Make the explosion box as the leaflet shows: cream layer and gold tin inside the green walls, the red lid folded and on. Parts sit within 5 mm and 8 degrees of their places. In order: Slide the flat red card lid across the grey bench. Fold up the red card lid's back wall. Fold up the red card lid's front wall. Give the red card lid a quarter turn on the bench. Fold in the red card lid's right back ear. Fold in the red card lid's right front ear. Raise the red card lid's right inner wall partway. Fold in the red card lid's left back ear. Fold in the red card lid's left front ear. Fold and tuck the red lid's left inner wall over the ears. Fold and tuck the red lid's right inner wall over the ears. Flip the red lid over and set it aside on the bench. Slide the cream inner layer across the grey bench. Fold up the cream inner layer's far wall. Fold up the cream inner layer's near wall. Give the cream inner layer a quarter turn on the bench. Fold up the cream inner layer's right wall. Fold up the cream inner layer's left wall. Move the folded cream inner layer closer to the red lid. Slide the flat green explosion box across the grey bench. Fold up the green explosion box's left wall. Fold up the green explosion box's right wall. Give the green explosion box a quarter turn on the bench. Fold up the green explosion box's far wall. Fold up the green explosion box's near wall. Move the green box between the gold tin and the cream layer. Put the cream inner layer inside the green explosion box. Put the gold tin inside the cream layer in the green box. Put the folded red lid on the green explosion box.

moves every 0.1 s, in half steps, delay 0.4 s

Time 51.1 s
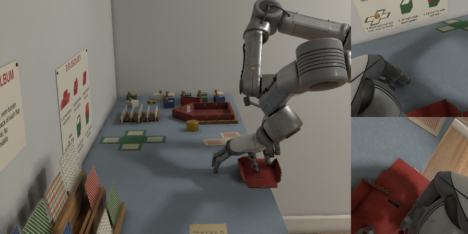C515 R568641635498581441503559581000t522547587i519551634m507547580r489543572e577536711 L541642628491590543599512496104t509512632i525390636m507388635r489388631e579549536

hold
Ri499501500
Lt500502499
R502500502
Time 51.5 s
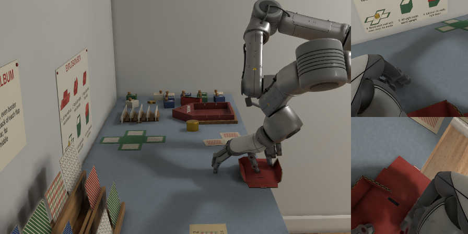C515 R569642635498581441503559581000t522547587i519551634m507547580r489543572e577537711 L541642628490590543599512496104t508514631i525390636m507388635r489388631e579550536

hold
R502500502i499503501 Lt500501500
R500500502
hold
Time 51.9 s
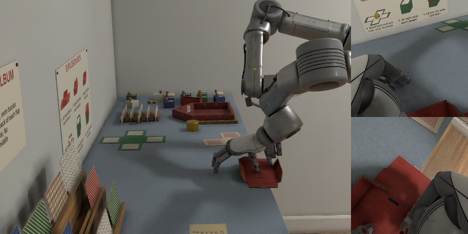C515 R569642635498581441503559581000t522547587i519550634m507547580r489543572e577537711 L541642628491590543599512496104t508514631i525390636m507388635r489388631e579549536

Ri499503501 Lt500502499
R497488507
R489470518
R486462542
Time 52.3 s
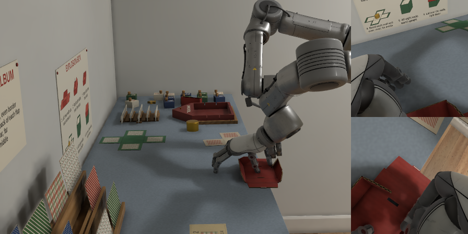C515 R569642635498581441503559581000t522547587i519551634m507547580r489543572e577537711 L541642628491590543599512496104t508514631i525390636m507388635r489388631e579549536

R491466569496500501500i500499500 Lt500501500
R502480589492500500500i500498499
R510496600492500500500e546504607
R516506599492500500500e551506600
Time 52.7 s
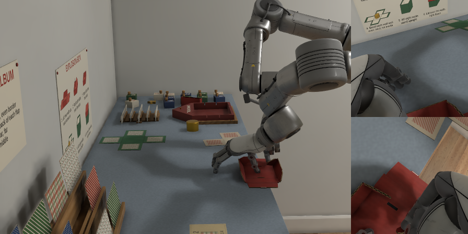C515 R567637639498581441503559581000t522547587i518554635m507547580r489543572e579534716 L541642628491590543599512496104t508514631i525390636m507388635r489388631e579550536

R516506589492500500500i500499500 Lt500502499
R513520563i500500501
R507548527498500500500i500499500
R502564500i500500501
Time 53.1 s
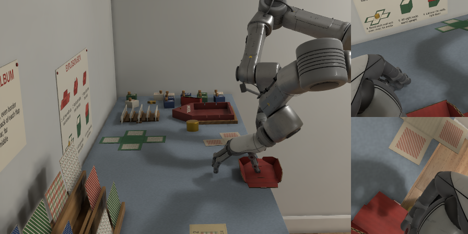C515 R568635661498577436503564576000t522547587i519552634m507547580r489543572e589533738 L541642628491590543599512496104t508514631i525390636m507388635r489388631e579549536

R500560490 Lt500501500
R502542489
R502520487
R500506482 Lt500501499
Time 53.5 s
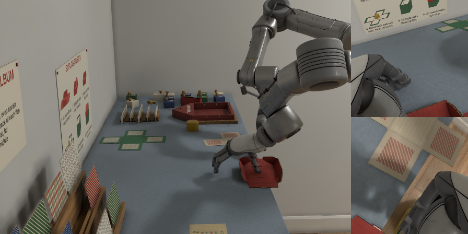C515 R569644666498575434503566575000t522547587i519551634m507547580r489543572e591539745 L541642628490590543599512496104t508515631i525390636m507388635r489388631e579550536

R499500474e482500471 Lt500501499
R500498469 Lt500502499
R500496467
R500488471 Lt500501500
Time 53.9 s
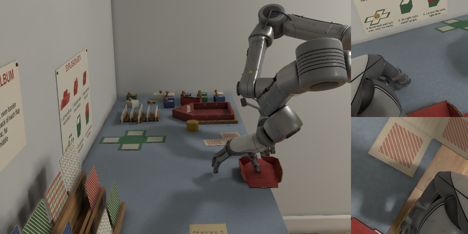C515 R569650663498575434503566575000t522547587i519551634m507547580r489543572e588543742 L541642628491590542599512496104t508515631i525390636m507388635r489388631e579549536

R501474484 Lt500502500
R500464492
R499460494 Lt500502499
R490460490
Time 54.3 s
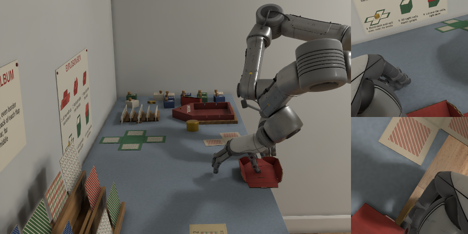C515 R568649657497575434503566575000t522547587i519551634m507547580r489543572e585542736 L541642628490590543599512496104t508515630i525390636m507388635r489388631e579550536

R474460485
R464460475
R465462466 Lt500501500
R471466459
